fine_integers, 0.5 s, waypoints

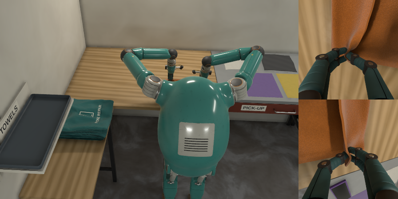R 470 -101 854, 34 1 -94, 94 1 34, 0, tips 0 -7 146, 12 7 148, -12 5 147. L 496 122 852, 18 0 -98, -98 -1 -18, 0, tips 0 3 145, 12 -11 146, -12 -10 146. Base. Camera -1242 187 2074, 77 4 -63, 5 -100 0
46970,-10104,85395,20225,20445,3636,0,0,-650,14560,1152,651,14753,-1151,548,14728,49640,12245,85239,-21362,21248,-1917,0,0,278,14517,1151,-1051,14646,-1152,-973,14578,0,0,0

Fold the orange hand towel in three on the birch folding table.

46131,-10151,84274,20113,20345,3805,0,0,1972,12947,1151,-1572,13553,-1152,-1629,13524,48999,12248,84400,-21306,21184,-1928,26,0,-2214,12928,1151,909,13703,-1152,811,13691,-16,-1,0
